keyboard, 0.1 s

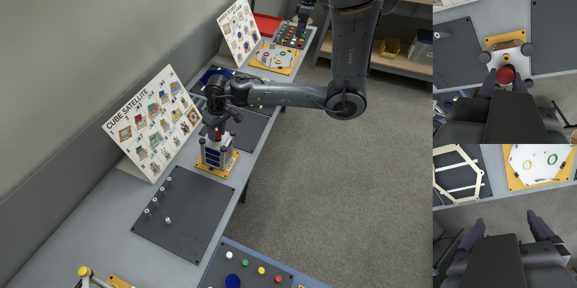R 420 584 1237, 0 100 0, 43 0 90, 94. L 3 694 638, 0 100 0, 73 0 69, 38. Base. Camera 862, 0 76 65, 100 0 0

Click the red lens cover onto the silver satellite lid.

L> d1 w1 x38
